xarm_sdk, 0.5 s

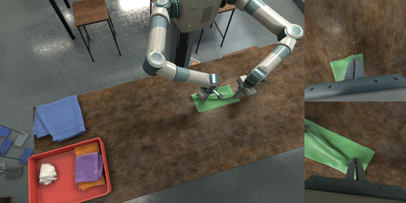R 600 -116 22, 0 1 -100, 29 -96 -1, 7. L 636 104 19, 0 -12 -99, 100 4 -1, 4. Base. Camera 1034 -548 1238, -40 8 -91, 28 96 -4
right.set_servo_cartesian([600.1, -116.5, 22.4, -179.4, -0.2, 16.6])
right.set_gripper_position(45)
left.set_servo_cartesian([635.7, 104.3, 18.9, -179.5, 6.6, 92.5])
left.set_gripper_position(28)
base.move(0.0, 0.0, 0.0)

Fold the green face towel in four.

right.set_servo_cartesian([608.4, -118.2, 43.3, -180.1, -0.1, 15.6])
right.set_gripper_position(36)
left.set_servo_cartesian([636.1, 106.4, 14.3, -179.6, 6.1, 92.6])
left.set_gripper_position(13)
base.move(0.0, -0.2, 0.0)
